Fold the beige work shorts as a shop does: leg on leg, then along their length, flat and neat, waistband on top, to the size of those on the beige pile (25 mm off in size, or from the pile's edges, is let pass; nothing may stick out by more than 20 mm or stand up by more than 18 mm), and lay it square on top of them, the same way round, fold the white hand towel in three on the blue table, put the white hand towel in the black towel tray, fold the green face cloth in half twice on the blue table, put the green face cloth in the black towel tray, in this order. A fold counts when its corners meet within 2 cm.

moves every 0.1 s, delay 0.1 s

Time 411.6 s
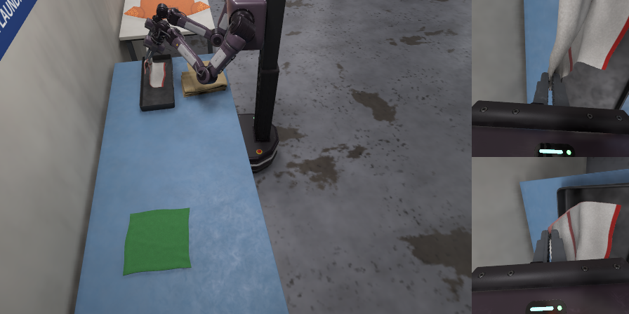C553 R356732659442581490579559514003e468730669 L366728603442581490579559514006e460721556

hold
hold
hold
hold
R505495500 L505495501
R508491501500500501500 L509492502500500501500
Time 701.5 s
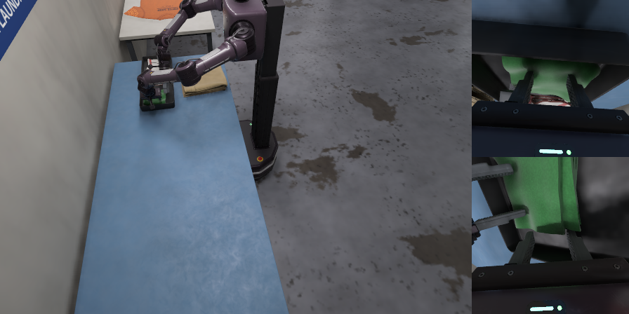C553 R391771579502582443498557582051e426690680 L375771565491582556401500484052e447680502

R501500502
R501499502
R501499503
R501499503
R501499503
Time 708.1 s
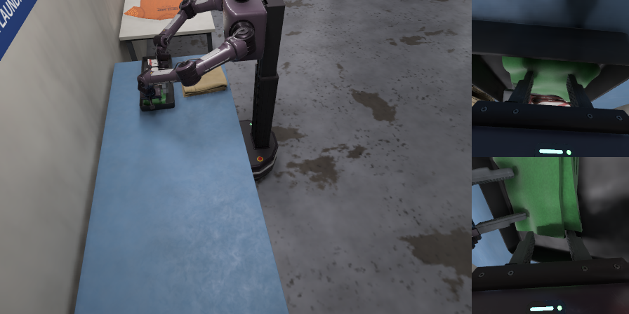C553 R389771579502582442497558582050e426690679 L375771565491582556401500484052e447680502

R501502506
R501502507
hold
hold
hold
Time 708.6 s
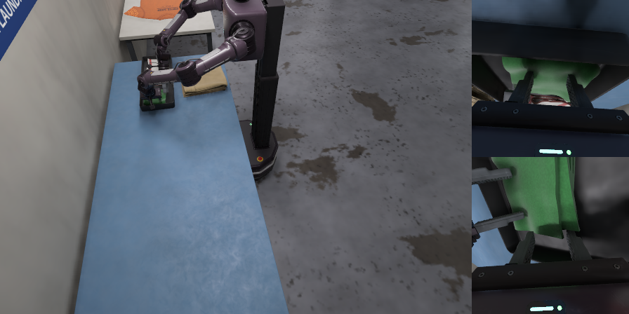C553 R389771580502581442497558581050e426690681 L375771565491582556401500484052e447680502

hold
hold
R501501503502501500500
R501500503502501500495
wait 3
R501499500
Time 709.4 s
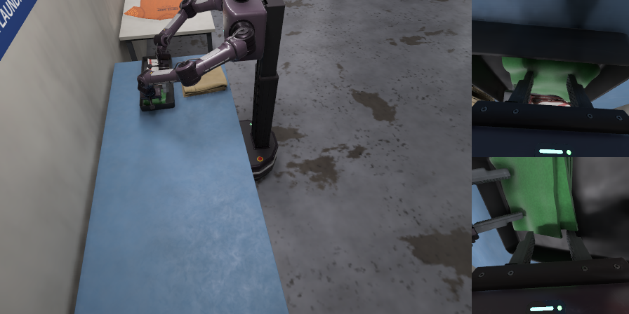C553 R389771581502582443498557582050e426690681 L375771565491582556401500484052e447680502

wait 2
R501499500
R501500501500500501495
R501500502
R502500502500500500491
R501500502
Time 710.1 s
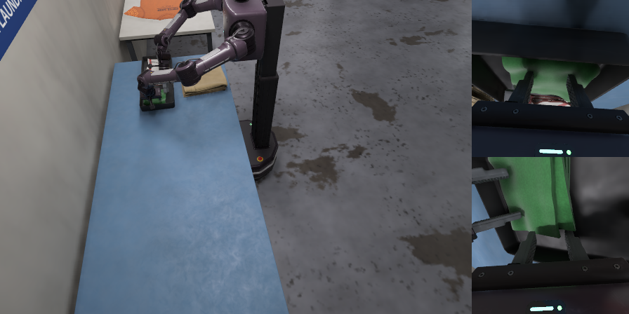C553 R390771581501583444498556582045e426690681 L375771565491582556401500484052e447680502

R501501502500500500494
hold
R501501501500500500497
R501501502
R501501502500500500497
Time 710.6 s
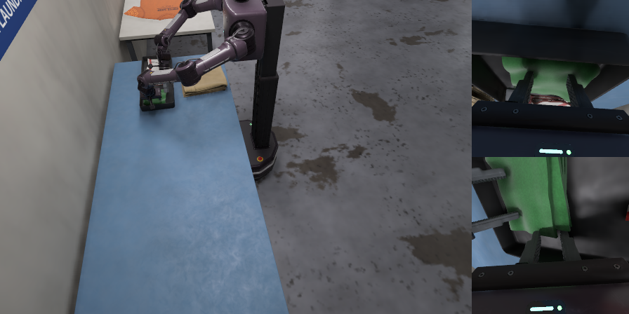C553 R390772582501583444498556582030e427690682 L375771565491582556401500484052e447680502

hold
R501500501
R501500501500500500495
R501500501
R501500501
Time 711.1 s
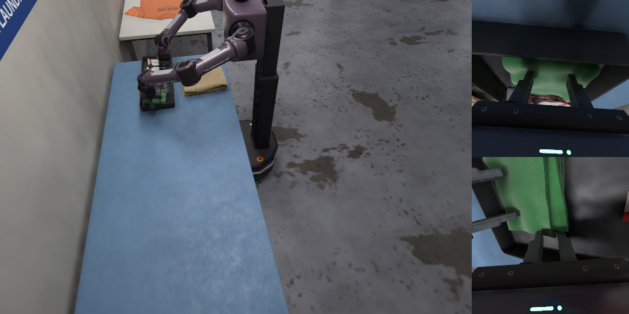C553 R390773583502582443498557582022e427690682 L375771565491582556401500484052e447680502

hold
hold
R501500500
hold
R501500500
R501500500
hold
R502500500
hold
hold
R501500500
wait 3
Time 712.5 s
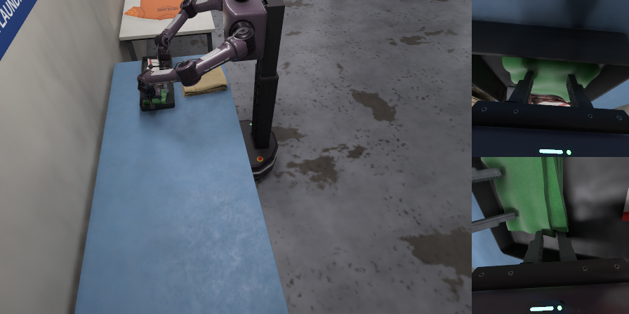C553 R390773583501583444498557582022e427691682 L375771565491582556401500484052e447680502

hold
R501499499500500500495
hold
R501499499
R501498499500500500490
hold
R500498499499500500497
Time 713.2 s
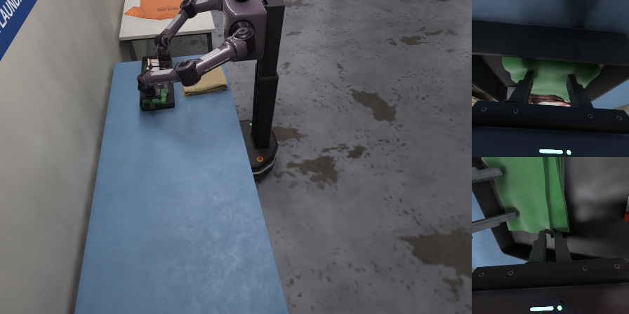C553 R390773582502583444498556583012e427691682 L375771565491582556401500484052e447680502

R500498499
R501499499500500500497
R501499499
R501498499500500501503
R501498499
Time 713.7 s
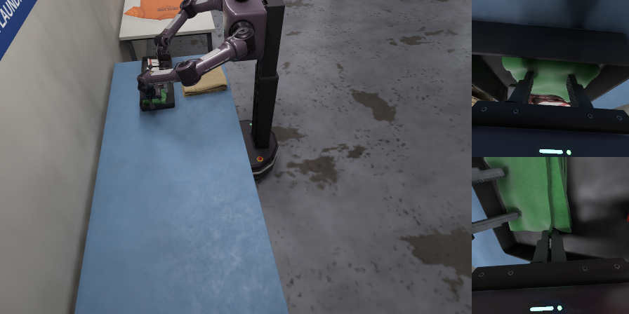C553 R390772582502582443498557582003e427691681 L375771565491582556401500484052e447680502

R501498499499500500495
hold
R501499499
hold
R501499500
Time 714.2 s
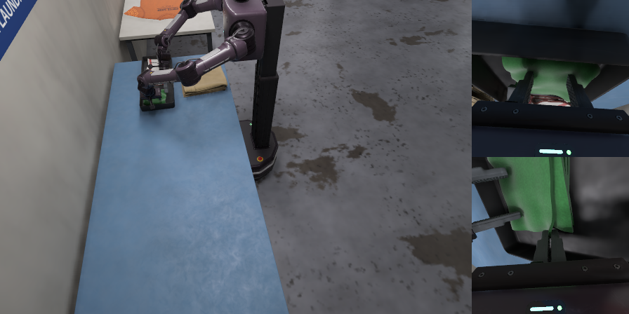C553 R390772581501582442498558582003e427691681 L375771565491582556401500484052e447680502

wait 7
L501496500
L501492500
L500490501501499500500
L500490501501499500503
L499489502
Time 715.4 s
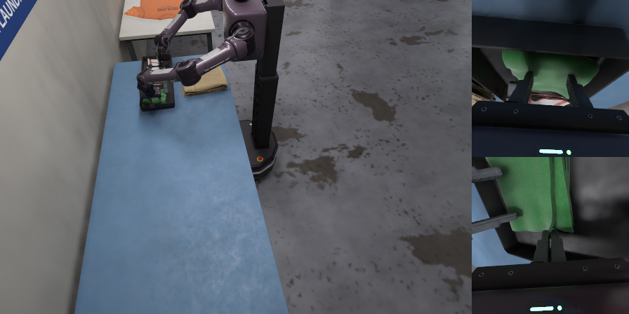C553 R390772581502582442498558582003e427691682 L375769565490582556401500483052e447679501

L498488503500500500506
L496487505
L495487506500500500503
L494488508
L493489510500500501507
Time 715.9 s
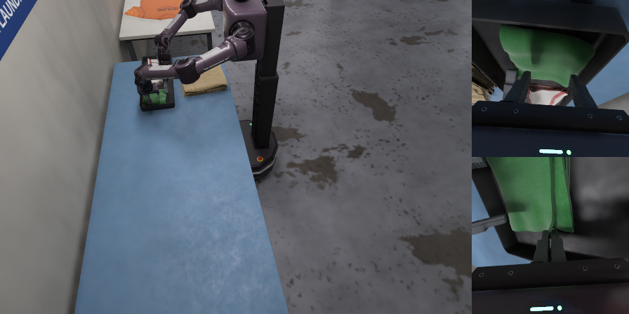C553 R390772581501582442498558582003e427691682 L372762567490582557402500483061e446677502

L492492511
L491495510500500500511
L490498510
L488499510500500500511
L487500510
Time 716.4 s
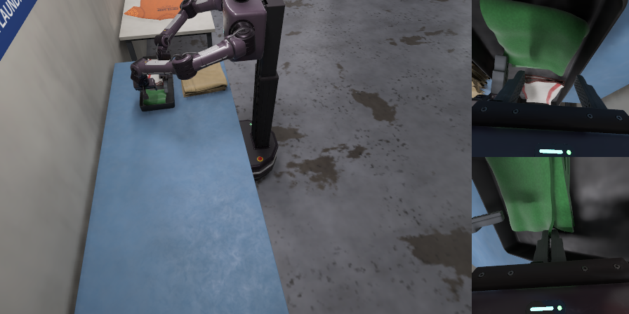C553 R390772581501582442498558582003e427691682 L368759572490582557402500483079e442675509

L486500511500500500511
L487500511
L490500510500500501508
L493500509
L497501508
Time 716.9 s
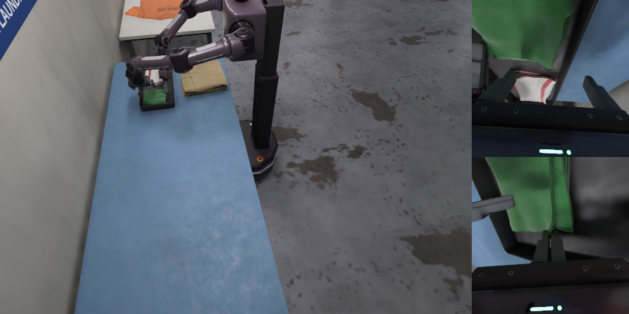C553 R390772581501582442498558582003e427691682 L360759578491582557401500483107e438676521

L499503507
L501506506
L501508505
L501510505
L501511504
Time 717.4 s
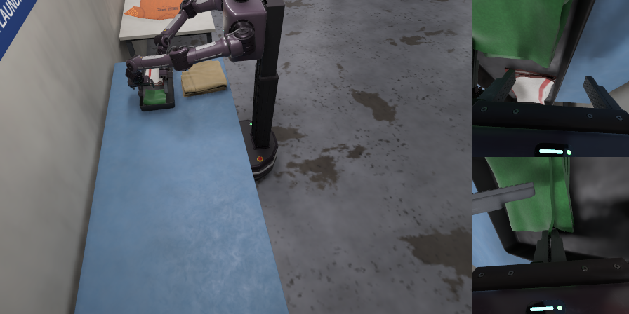C553 R390772581501582442498558582003e427691682 L357762582490582557401500483108e436678527

L502511504
L502510503
L503509502
hold
L503500500
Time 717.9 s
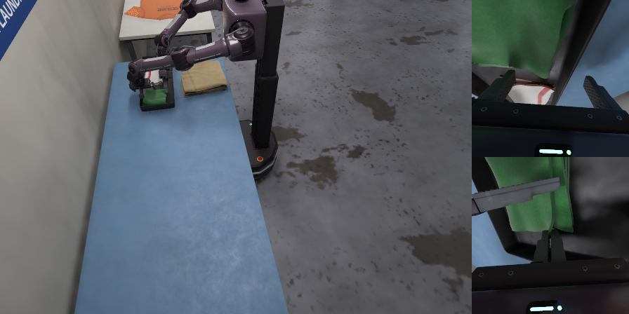C553 R390772581501582442498558582003e427691682 L357769585490582557401500483108e436682533

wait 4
L503499499
L504499498
hold
hold
hold
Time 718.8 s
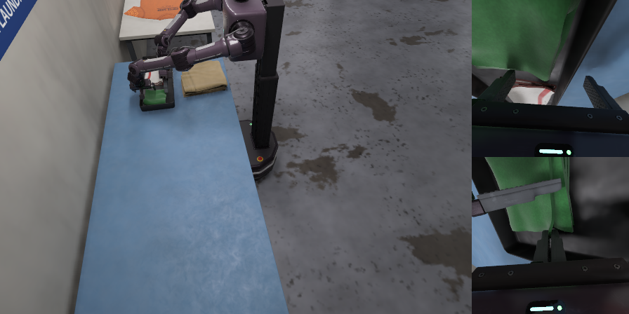C553 R390772581501582442498558582003e427691682 L357769584490582557401500483108e436683533

L503501501
L503503502
L504503502499501499500
L504502501
L503501500
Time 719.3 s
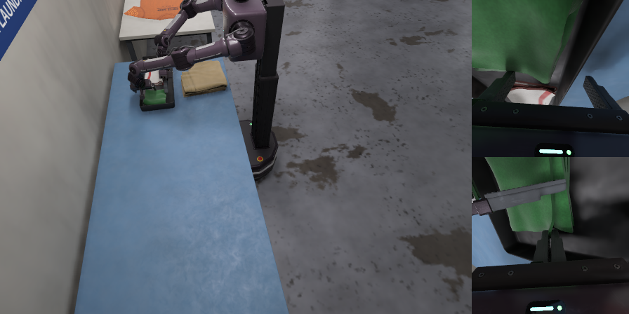C553 R390772581501582442498558582003e427691682 L357771585491582556401500484108e436683535

L503502499
L503502499
hold
L503500500
L503501500
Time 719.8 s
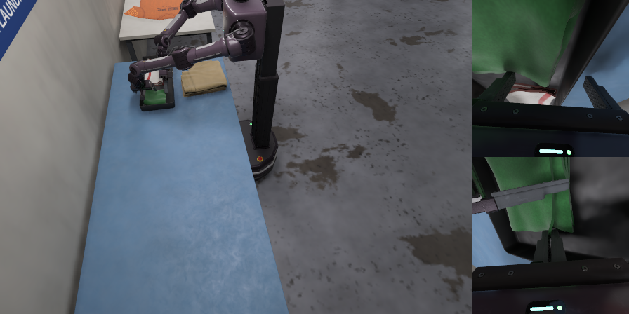C553 R390772581501582442498558582003e427691682 L357772585491582556401501484108e436684537

hold
L503499499
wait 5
R501498500
R501497500
R500496500
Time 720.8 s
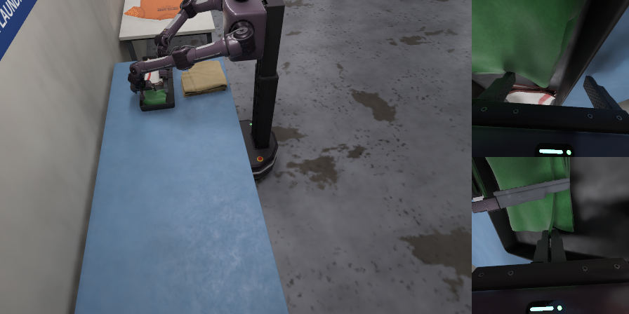C553 R390771581501582442498558582003e427691682 L357772585491582556401501484108e436685538

R500496500
R501497500
R501497501
hold
R500499501
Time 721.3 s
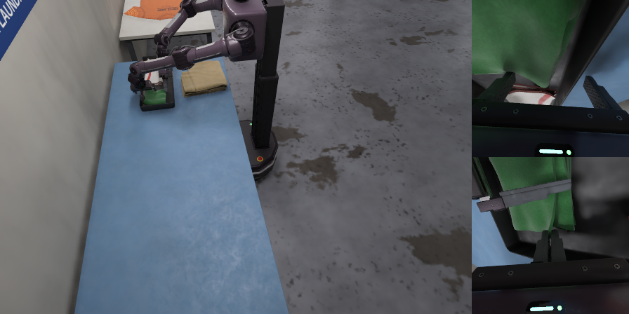C553 R389770581501582442498558582003e427690682 L357772585491582556401501484108e436685538

R500499501
R500499501
R500499501
R499499502
R499499502
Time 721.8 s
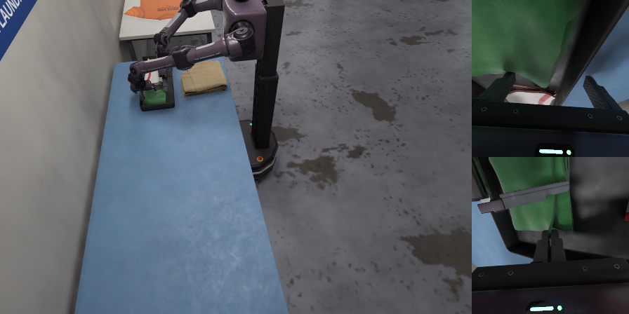C553 R389770582502582442498558582003e427690682 L357772585491582556401501484108e436685538

R500500502
Re497497497
hold
hold
R501499499
